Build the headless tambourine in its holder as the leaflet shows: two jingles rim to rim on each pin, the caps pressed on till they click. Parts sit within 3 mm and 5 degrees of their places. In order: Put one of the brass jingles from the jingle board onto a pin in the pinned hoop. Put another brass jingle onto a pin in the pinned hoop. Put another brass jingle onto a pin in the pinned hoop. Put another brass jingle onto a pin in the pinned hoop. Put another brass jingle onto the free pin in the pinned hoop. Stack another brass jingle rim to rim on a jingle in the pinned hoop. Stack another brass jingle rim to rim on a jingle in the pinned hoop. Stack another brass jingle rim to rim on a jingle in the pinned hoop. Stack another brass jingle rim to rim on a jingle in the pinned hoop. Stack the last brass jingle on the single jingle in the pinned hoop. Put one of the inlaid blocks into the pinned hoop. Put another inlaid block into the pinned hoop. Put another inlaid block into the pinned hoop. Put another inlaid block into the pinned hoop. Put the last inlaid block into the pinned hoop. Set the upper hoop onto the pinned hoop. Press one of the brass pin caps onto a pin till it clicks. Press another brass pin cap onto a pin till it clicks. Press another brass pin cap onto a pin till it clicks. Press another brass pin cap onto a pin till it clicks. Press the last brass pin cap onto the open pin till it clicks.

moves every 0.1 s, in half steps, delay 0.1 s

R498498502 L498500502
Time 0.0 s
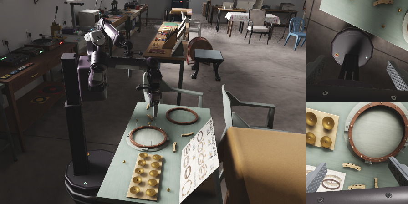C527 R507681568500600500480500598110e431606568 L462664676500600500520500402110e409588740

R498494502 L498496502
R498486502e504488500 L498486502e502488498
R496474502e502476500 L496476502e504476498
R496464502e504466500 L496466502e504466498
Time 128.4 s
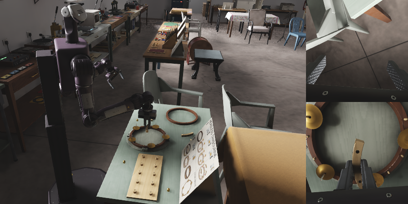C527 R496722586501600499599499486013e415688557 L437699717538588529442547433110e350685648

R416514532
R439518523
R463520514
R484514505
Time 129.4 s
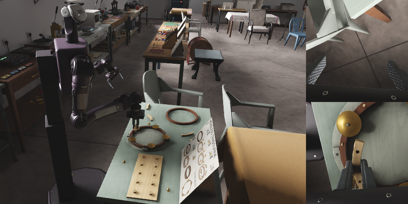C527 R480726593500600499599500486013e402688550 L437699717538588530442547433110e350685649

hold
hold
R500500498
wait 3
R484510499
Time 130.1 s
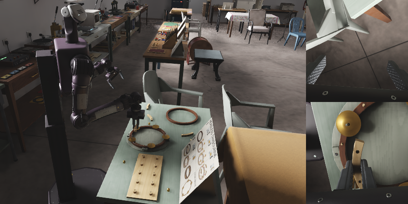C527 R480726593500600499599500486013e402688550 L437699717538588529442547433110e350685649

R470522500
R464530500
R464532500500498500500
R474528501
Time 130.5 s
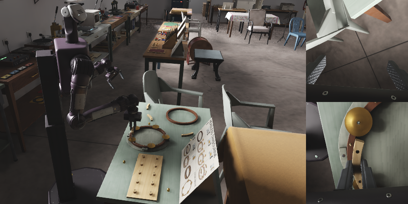C527 R474732593500600499599500487013e398687548 L437699717538588529442547433110e350685649

R488524501
R496518500
R500512500
R498510500
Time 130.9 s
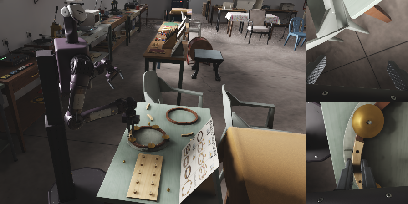C527 R472737593500600499599500487013e395686546 L437699717538588529442547433110e350685649

R498512498
R498508498
hold
hold
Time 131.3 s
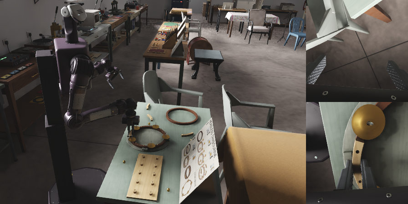C527 R472738593500600499599500487013e395686547 L437699717538588529442547433110e350685649

R498502498500500500515
hold
hold
hold
R500500498
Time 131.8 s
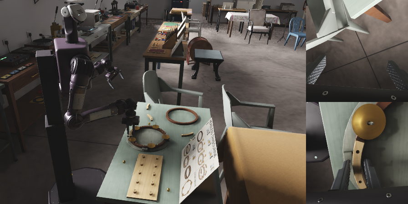C527 R471739593500600499599500487028e395686547 L437699717538588529442547433110e350685649

hold
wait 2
R498480500
R498460500
R500442500
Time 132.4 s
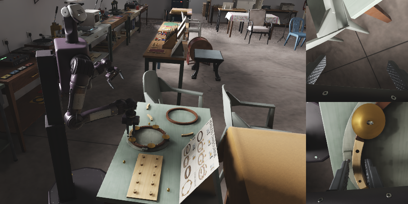C527 R472737593500600499599500487028e395686546 L437699717538588529442547433110e350685649

R498432500e512504501
R498440498e510504503
R498458498e510502503
R498478500e508502502
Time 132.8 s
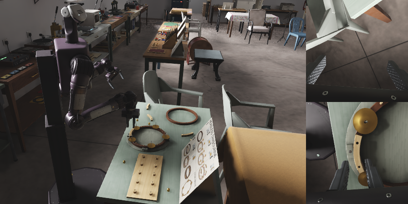C527 R472724593500600500599500487028e397686546 L437699717538588529442547433110e350685649

Re504502502
hold
hold
B502497500
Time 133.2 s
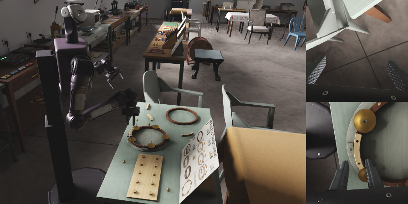C527 R472721593500600499599500487028e398687546 L437699717538588529442547433110e351685649

B507488500
B514475500
R506502492 B520463500
B525455500
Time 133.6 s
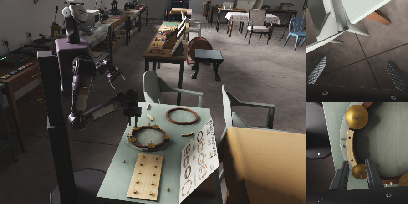C527 R477721589500600499599499488028e402687542 L443699712538588529443547433110e355685645

B527450500
B528449500
B526453500
B523459500
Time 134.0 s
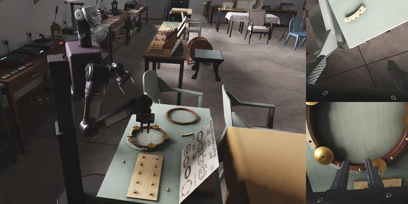C527 R498721572500600500599500487028e421687527 L464699695537588530442547433110e374685630

B517469500
B511481500
hold
hold
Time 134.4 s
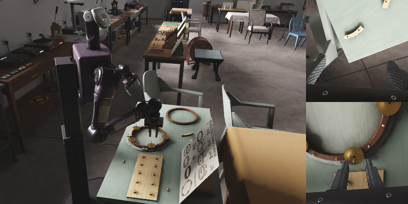C527 R509722563500600500599500487028e434687516 L474699686537588530442547433110e387685619

hold
hold
hold
hold
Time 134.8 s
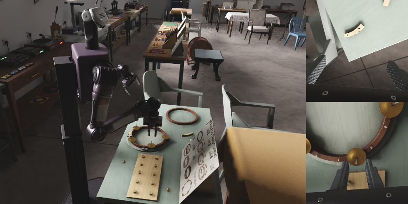C527 R507721564500600499599500487028e434687517 L473699688538588529443547433110e387685619

hold
hold
hold
hold
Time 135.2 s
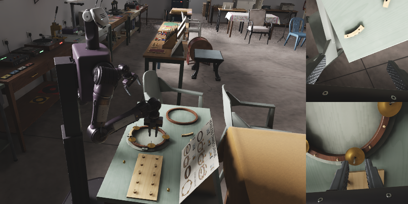C527 R508721564500600499599500487028e434687516 L474699687538588530442547433110e387685619

R516498509500508500510
R535500522500518500500
R552500533500526500500
R564498541500532500500
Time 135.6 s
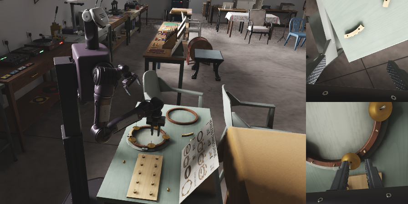C527 R513721567500600499598500478035e438688519 L473699687538588530442547433110e387685619

R570498546500536498500
R570498546500536498500
R568498544502536498500
R570498544502536498500
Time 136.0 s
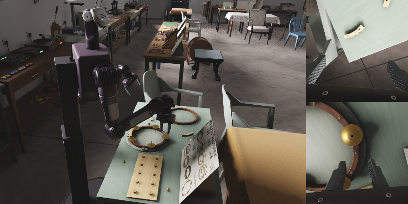C527 R529721577500600499588500453038e455688527 L474699687538588530442547433110e387685619

R570498544500536500500
R570496544500536500500
R570498544502536498500
R570502544502536498500
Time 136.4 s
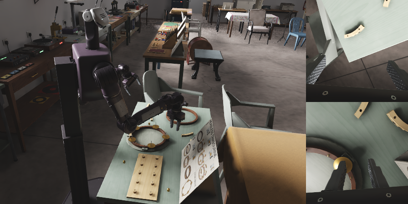C527 R546721587499600499571500430038e471684538 L474699687538588530442547433110e387685619

R570508544500536498500
R570514546500536498500
R568526542502534498500e556438575
R560538535500530498500
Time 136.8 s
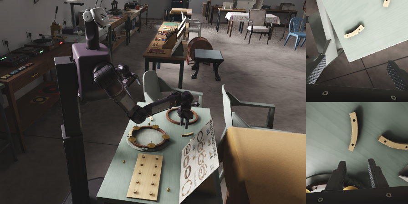C527 R562724597499600500549500413038e484676550 L473699687538588530442547433110e387685619

R537540524500520498500
R515536513500510498500
R502522502
hold
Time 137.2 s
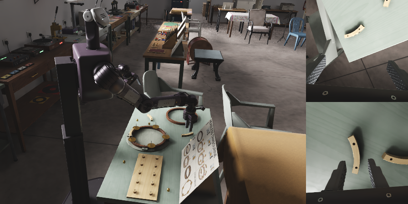C527 R569733602499600499537500407038e492664562 L474699687538588529442547433110e387685619

R496500496502500498500
hold
hold
hold
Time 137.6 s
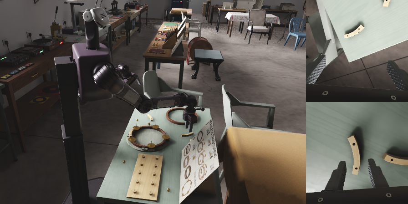C527 R569733601500600500537500407038e491665562 L473699687538588529442547433110e387685619

hold
hold
hold
R498498496
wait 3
R496512498
R496526498e509484515
R498534500e511478517
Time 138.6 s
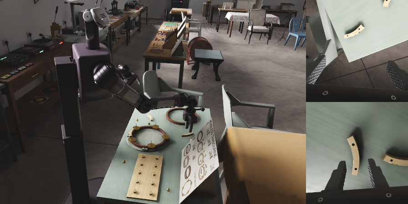C527 R569734601500600500537500407038e491665562 L473699687538588529442547433110e387685619

R500538500e514480509
R498534498e514484505
R498524498e512488503
R496512498
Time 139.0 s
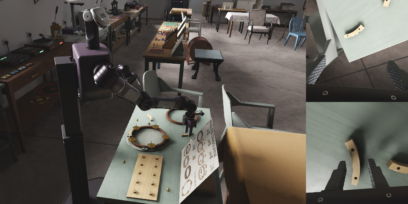C527 R569743601500600500537500407038e493661564 L473699687538588529442547433110e387685619

hold
hold
R498498498500500500462
hold
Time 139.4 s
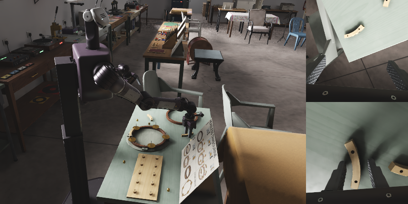C527 R569744601500600500537500407038e493661564 L473699687538588529442547433110e387685619

hold
hold
hold
hold
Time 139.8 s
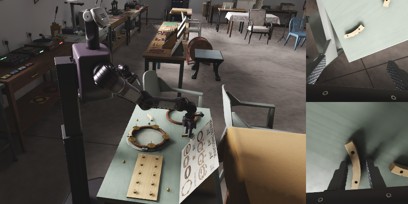C527 R569745601500600500537500407026e494661564 L473699687538588529442547433110e387685619

hold
hold
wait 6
R496478498
R496458496500498500500
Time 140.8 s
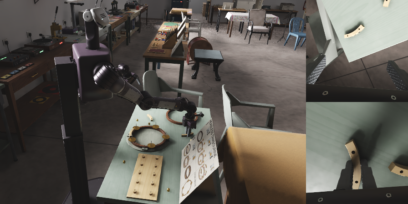C527 R569744601500600500537500407013e494661564 L473699687538588529442547433110e387685619

R492438498500492500500
R484426499500484500500
R472426503500464500500
R458438504498446502500
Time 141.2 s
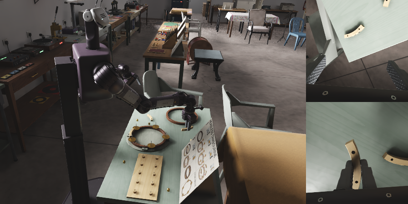C527 R567730602501600501546500411013e490666562 L473699687538588529442547433110e387685619

R452458503498438502500
R450474505500434502500
R450484505500432502500
R450492505500434500500
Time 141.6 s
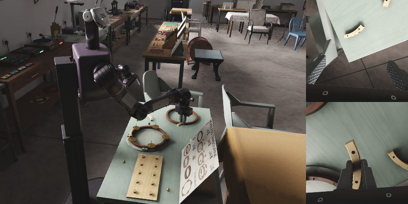C527 R557722603500600500582500443013e485673555 L473699687538588529442547433110e387685619

R450496505500434500500
R450500505500434500500
R450502505500434502500
R450504507500434502500
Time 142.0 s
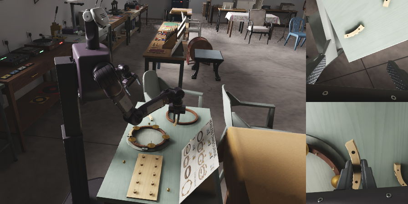C527 R546721605501600500600499491013e478679550 L473699687538588529442547433110e387685619

R452508507500434500500
R454512506500438500500
R464516504500452500500
R476520503500470500500
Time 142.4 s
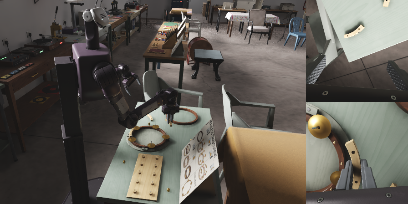C527 R536724607500600500592500539013e471683547 L473699687538588529442547433110e387685619

R488514499500486502500
hold
hold
hold
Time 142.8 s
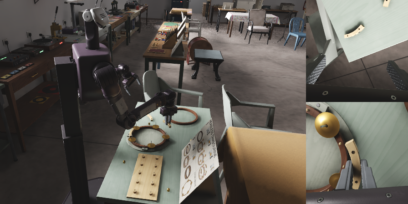C527 R534726607500600499588501548013e469683546 L474699687538588529442547433110e387685619

hold
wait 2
R486510491
R475520485
R469528480500500498500
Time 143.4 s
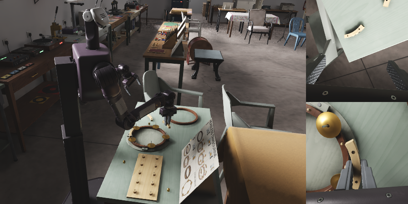C527 R532728606500600499588501547013e468684546 L474699687538588529442547433110e387685619

R469530482
R479528487
R490522493
R496518498
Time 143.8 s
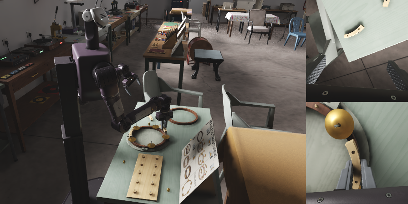C527 R527734603501600499588500547013e462686541 L473699687538588529442547433110e387685619

R498512500
R500510498
R498512498
hold
